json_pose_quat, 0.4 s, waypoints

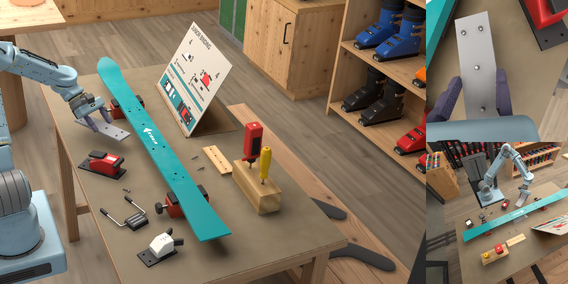R 384 288 64, 36 -60 -71, -85 -52 0, 55. Base. Camera 36 -1313 1069, 37 75 -55, 91 -41 5
{"arm": {"position": [0.384, 0.288, 0.064], "rotation": [0.186, 0.807, -0.453, 0.330], "gripper": 0.055}, "base": [0.000, 0.000, 0.000]}

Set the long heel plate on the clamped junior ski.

{"arm": {"position": [0.394, 0.265, 0.137], "rotation": [0.152, 0.848, -0.369, 0.350], "gripper": 0.046}}
